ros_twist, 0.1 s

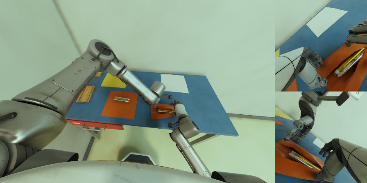R 498 -224 173, 42 0 -91, 91 1 42, 59, tips 12 13 134, 25 89 135, 6 89 135, -11 89 131. L 532 -90 168, -31 3 -95, -95 9 31, 44, tips 14 -21 134, 25 -81 135, 6 -81 135, -12 -82 132. Base. Head 6 50. Camera 131 6 799, 64 7 -77, 11 -99 0

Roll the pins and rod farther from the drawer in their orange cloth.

right_twist: {linear: {x: -0.005, y: -0.001, z: -0.026}, angular: {x: 0.00, y: 0.00, z: 0.00}}
right_gripper: {position: 0.059}
right_thumb: {thumb_x: 0.000, thumb_y: 0.000, thumb_z: 0.000}
right_index: {index_x: 0.000, index_y: 0.000, index_z: 0.000}
right_middle: {middle_x: 0.000, middle_y: 0.000, middle_z: 0.000}
right_ring: {ring_x: 0.000, ring_y: 0.000, ring_z: 0.000}
left_twist: {linear: {x: 0.000, y: 0.000, z: -0.020}, angular: {x: 0.00, y: 0.00, z: 0.00}}
left_gripper: {position: 0.044}
left_thumb: {thumb_x: 0.000, thumb_y: 0.000, thumb_z: 0.000}
left_index: {index_x: 0.000, index_y: 0.000, index_z: 0.000}
left_middle: {middle_x: 0.000, middle_y: 0.000, middle_z: 0.000}
left_ring: {ring_x: 0.000, ring_y: 0.000, ring_z: 0.000}
cmd_vel: {linear: {x: 0.000, y: 0.000}, angular: {z: 0.00}}
head: {pan: 0.00, tilt: 0.00}
